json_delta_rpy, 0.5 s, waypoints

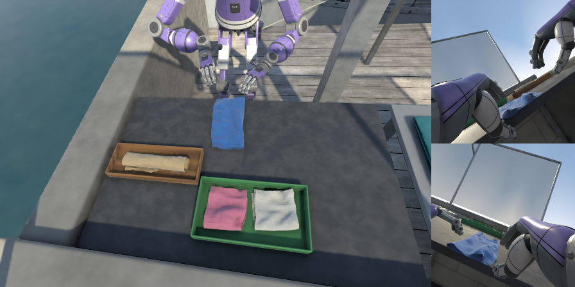R 483 -68 862, 64 31 -71, 74 0 67, 41, tips 15 19 124, 21 75 125, 4 75 125, -13 76 122. L 507 79 825, 68 -40 -61, -56 25 -79, 66, tips 15 -6 125, 21 -87 126, 4 -87 126, -13 -88 122. Base. Camera 1305 132 1647, -51 -16 -85, -13 99 -11

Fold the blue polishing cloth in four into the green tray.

{"right": {"thumb": {"thumb_x": 0.2, "thumb_y": 0.6, "thumb_z": 0.0}, "index": {"index_x": -0.1, "index_y": -0.7, "index_z": 0.0}, "middle": {"middle_x": 0.1, "middle_y": -0.8, "middle_z": -0.1}, "ring": {"ring_x": 0.0, "ring_y": 0.1, "ring_z": 0.0}}, "left": {"position": {"x": 23.4, "y": -16.6, "z": -16.8}, "rotation": {"roll": 1.6, "pitch": -3.5, "yaw": -1.8}, "grip": 0.72, "thumb": {"thumb_x": 0.0, "thumb_y": 1.9, "thumb_z": 0.0}, "index": {"index_x": 0.0, "index_y": -2.0, "index_z": 0.0}, "middle": {"middle_x": 0.0, "middle_y": -2.0, "middle_z": 0.0}, "ring": {"ring_x": 0.0, "ring_y": -1.5, "ring_z": 0.0}}}
